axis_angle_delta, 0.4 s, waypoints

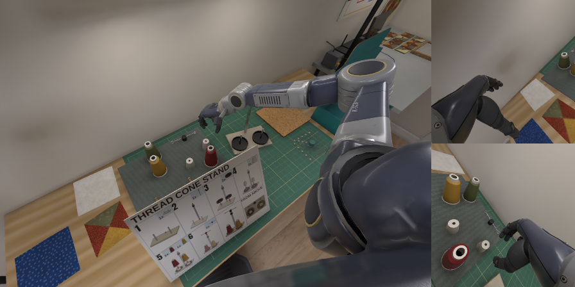R 574 -205 146, 0 -1 -100, 81 59 0, 44, tips 15 17 124, 23 76 126, 6 77 125, -10 40 66, -21 39 60. L 443 380 370, 0 0 -100, -100 0 0, 96, tips 15 12 123, 21 -106 124, 4 -106 125, -13 -107 122, -28 -104 102. Base. Head -23 54. Camera 101 -28 737, 54 -23 -81, -39 -92 0

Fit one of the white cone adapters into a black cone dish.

right position: 0.8 2.3 -5.2; rotation: 0.03 -0.01 1.00 9.1; gripper: 4.5; thumb: 0.0 0.0 0.0; index: 0.0 0.0 0.0; middle: 0.0 0.0 0.0; ring: -0.1 0.0 0.0; little: 0.0 0.0 0.0
left position: 0.0 0.0 0.0
base: 0.0 0.0 0.0
head: 0.1 -0.1
